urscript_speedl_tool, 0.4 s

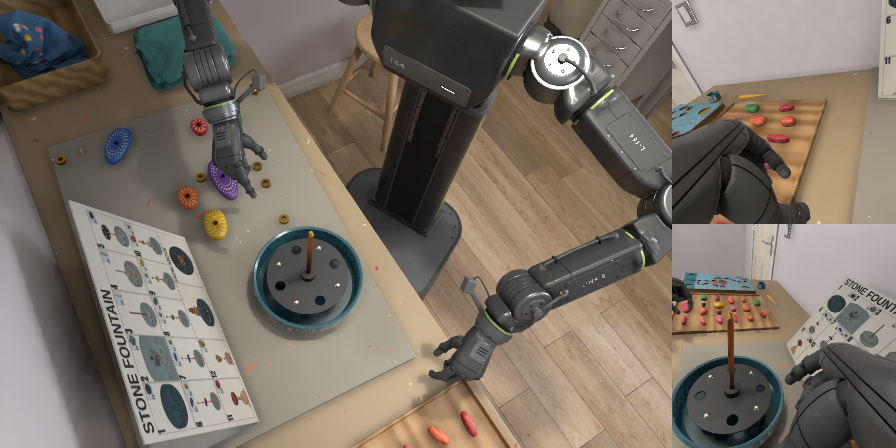R -85 825 545, 49 87 -8, -16 -1 -99, 51, tips 13 -4 104, 13 82 105, 6 36 63, -9 34 56, -18 32 50. L 248 945 235, -42 90 7, 32 8 94, 15, tips 13 -20 104, 13 -59 105, 6 -37 62, -8 -33 55, -18 -33 50. Base. Camera 1068, 6 88 48, 100 -7 0

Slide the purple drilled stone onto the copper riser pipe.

speedl(in_tool([-0.031, -0.025, 0.014, -0.04, 0.00, 0.08]), a=5) # right
rq_move(94) # right
set_thumb([0.000, 0.000, 0.000]) # right
set_index([0.000, 0.000, 0.000]) # right
set_middle([0.000, 0.000, 0.000]) # right
set_ring([0.000, 0.000, 0.000]) # right
set_little([0.000, 0.000, 0.000]) # right
speedl(in_tool([0.000, 0.000, 0.000, 0.00, 0.00, 0.00]), a=5) # left
rq_move(207) # left
set_thumb([0.000, 0.000, 0.000]) # left
set_index([0.000, 0.000, 0.000]) # left
set_middle([0.000, 0.000, 0.000]) # left
set_ring([0.000, 0.000, 0.000]) # left
set_little([0.000, 0.000, 0.000]) # left
set_base([0.000, 0.000, 0.000])
